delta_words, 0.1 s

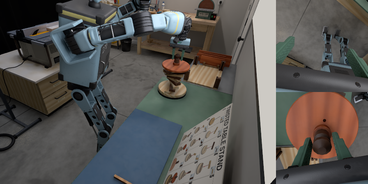R 258 437 1012, 0 100 0, -96 0 29, 43. L 49 336 1300, 1 100 0, -13 0 -99, 110. Base. Camera 687, 2 57 82, 100 -3 0

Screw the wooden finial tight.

R right 0 ccw 17 L right 0 B500500500
